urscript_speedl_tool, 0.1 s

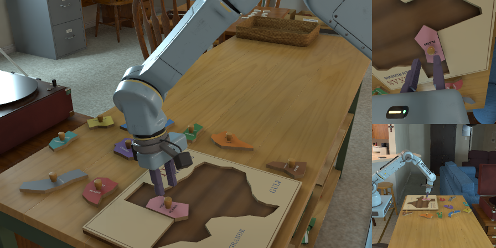R -50 466 616, 16 98 -12, -60 0 -80, 27. Base. Camera 530, 0 47 88, 100 0 0

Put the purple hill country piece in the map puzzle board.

speedl(in_tool([-0.204, -0.087, -0.043, -0.22, -0.01, 1.07]), a=5)
rq_move(158)
set_base([0.000, 0.000, 0.00])
